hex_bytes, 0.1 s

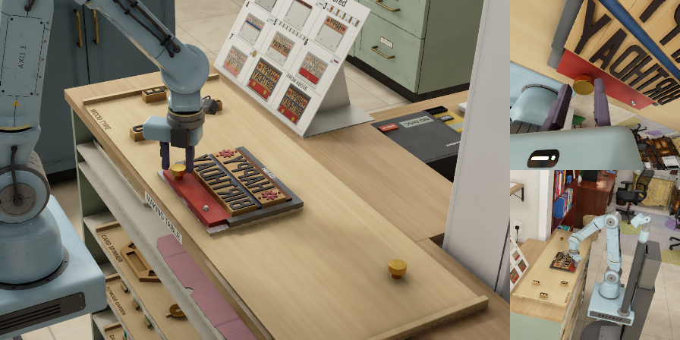R -108 805 1379, 0 100 -2, 97 -1 -24, 35. Camera 860, 1 51 86, 100 -3 0

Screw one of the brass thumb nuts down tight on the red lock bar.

8257FA8017F2806576824
